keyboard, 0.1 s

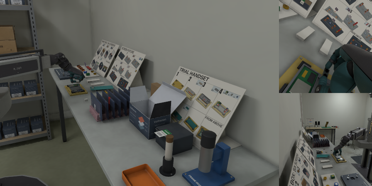R -437 498 1546, -1 99 12, 89 -5 45, 6, tips 18 28 104, 18 64 105, 6 33 76, -8 29 69, -17 31 62. Base. Camera 1345, 1 35 94, 100 -2 0

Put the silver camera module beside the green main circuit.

> a8 f4 w8 x4
